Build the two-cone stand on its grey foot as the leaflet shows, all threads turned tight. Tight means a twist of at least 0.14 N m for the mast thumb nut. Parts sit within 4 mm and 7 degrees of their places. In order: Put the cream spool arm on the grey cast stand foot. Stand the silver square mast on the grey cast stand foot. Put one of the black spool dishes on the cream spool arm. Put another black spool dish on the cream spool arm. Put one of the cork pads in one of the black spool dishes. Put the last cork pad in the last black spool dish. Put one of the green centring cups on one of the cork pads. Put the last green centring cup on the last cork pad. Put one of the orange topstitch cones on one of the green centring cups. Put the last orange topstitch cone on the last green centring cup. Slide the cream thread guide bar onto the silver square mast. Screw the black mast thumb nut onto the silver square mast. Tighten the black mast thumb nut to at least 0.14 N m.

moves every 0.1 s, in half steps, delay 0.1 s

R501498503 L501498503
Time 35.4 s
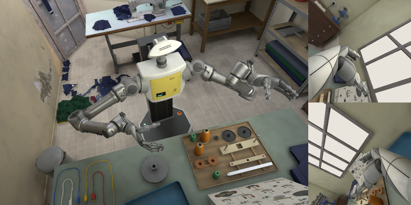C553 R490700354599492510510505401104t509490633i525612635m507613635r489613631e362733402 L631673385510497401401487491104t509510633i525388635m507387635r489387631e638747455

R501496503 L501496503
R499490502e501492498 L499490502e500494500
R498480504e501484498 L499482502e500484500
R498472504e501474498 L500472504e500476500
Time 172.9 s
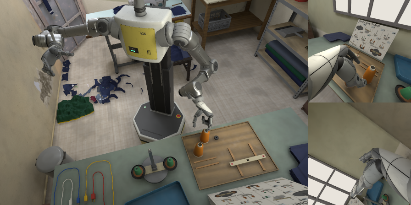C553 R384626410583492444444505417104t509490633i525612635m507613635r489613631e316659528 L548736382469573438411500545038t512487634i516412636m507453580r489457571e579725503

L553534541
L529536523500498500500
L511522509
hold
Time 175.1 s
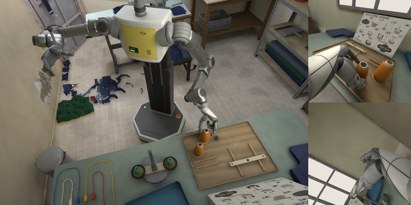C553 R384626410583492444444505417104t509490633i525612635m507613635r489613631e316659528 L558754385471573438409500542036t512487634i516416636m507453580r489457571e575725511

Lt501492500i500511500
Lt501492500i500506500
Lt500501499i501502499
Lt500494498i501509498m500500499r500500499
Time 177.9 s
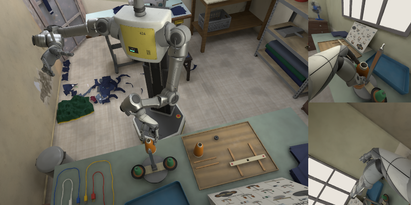C553 R384626410583492444444505417104t509490633i525612635m507613635r489613631e316659528 L474723355489573433401500517025t514480634i516426635m507452568r489453560e507737445

L422482431501494503500t502480496e435444427
L440488419499494502500t502480496e454442426
L459500418499496502500t502480496e467448436
L478516440t502480496
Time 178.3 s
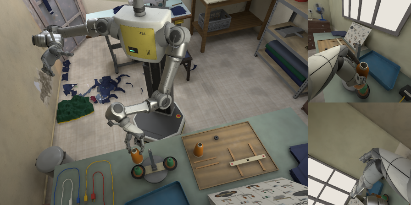C553 R384626410583492444444505417104t509490633i525612635m507613635r489613631e316659528 L458720340493573432401501511025t514480634i516426635m507452568r489453560e493726430

L492528468t502480496
L500522491t502480496
L503508499499500502500t502480496
Lt502480496
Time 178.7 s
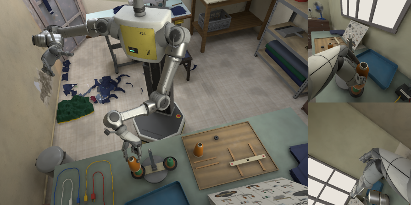C553 R384626410583492444444505417104t509490633i525612635m507613635r489613631e316659529 L456724333493573432401500511025t514480634i516426635m507452568r489453560e490722426

L504500500t502480496
Lt502480496
Lt502480496
Lt502480496
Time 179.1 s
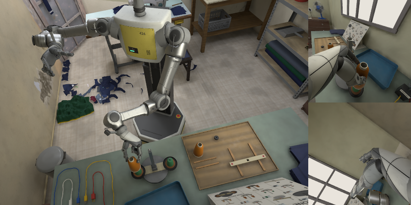C553 R384626410583492444444505417104t509490633i525612635m507613635r489613631e316659529 L456725333493573432401500510025t514480634i516426635m507452568r489453560e490722426

Lt502480496
Lt502480496
L505496503t502480496
Lt502480496
L503498502t502480496
Lt502480496
Lt502480496
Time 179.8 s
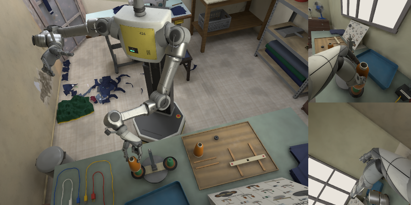C553 R384626410583492444444505417104t509490633i525612635m507613635r489613631e316659529 L456725333493573432401500510025t514480634i516426635m507452568r489453560e491722426

L503506502t502480496
L506518501498500499500t502480496
L509536500t502480496
L506550501t502480496
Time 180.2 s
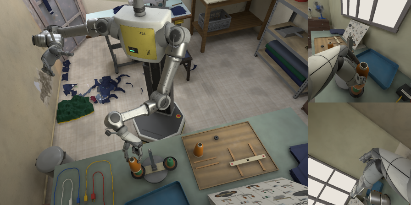C553 R384626410583492444444505417104t509490633i525612635m507613635r489613631e316659529 L456728333493573432401501510025t514480634i516426635m507452568r489453560e491723427

L503556502t502480496
L503558502t502480496
L503546502t502480496
L501522503t502480496
